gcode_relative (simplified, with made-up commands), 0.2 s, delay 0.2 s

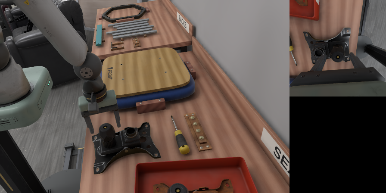R 378 -183 114, 0 0 -100, -100 -9 0, 78. Base. Camera 492 -770 624, 4 81 -58, 99 -13 -11

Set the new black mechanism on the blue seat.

G91 G1 X-0.1 Y0.6 Z-10.5
